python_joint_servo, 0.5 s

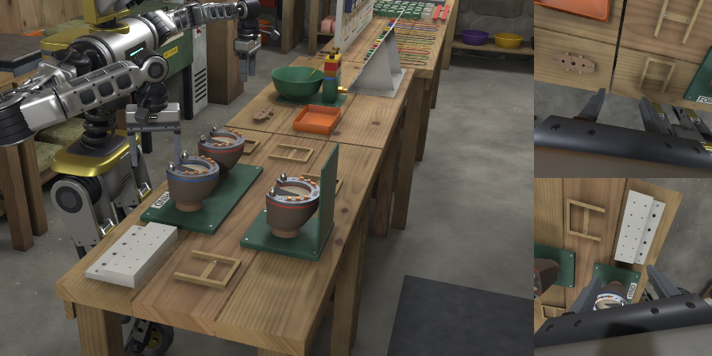R joints 72 83 -55 128 -81 105 111, 311 -330 1082, 0 0 -100, -91 -41 0, 80. L joints 134 95 -121 125 -85 103 28, 300 390 1063, 0 0 -100, -7 -100 0, 60. Torso joints 466. Base. Camera 864 -1457 1653, -23 87 -44, 96 27 2
right.servo_j([1.260, 1.448, -0.965, 2.240, -1.412, 1.828, 1.946])
right.gripper.move(0.080)
left.servo_j([2.347, 1.658, -2.115, 2.185, -1.490, 1.795, 0.483])
left.gripper.move(0.060)
torso.move(0.466)
base.move(0.000, 0.000, 0.000)

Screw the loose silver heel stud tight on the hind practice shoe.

finish()
